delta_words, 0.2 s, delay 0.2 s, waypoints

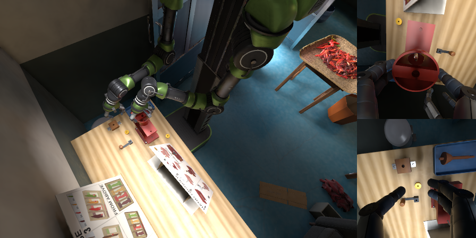R -309 990 475, 0 100 0, 82 0 58, 42, tips 0 -30 146, 12 29 147, -12 29 147. L -137 899 425, 1 100 0, -77 0 -64, 73, tips 0 45 145, 12 -45 147, -12 -45 147. Base. Camera 1963, 7 91 42, 100 -8 0

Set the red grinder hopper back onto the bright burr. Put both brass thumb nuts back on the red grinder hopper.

R left 2 down 1 ccw 1 open 1t500500500i500500500m500500500 L right 1 down 44 cw 1 close 15t500474496i500521498m500521498 B500500500
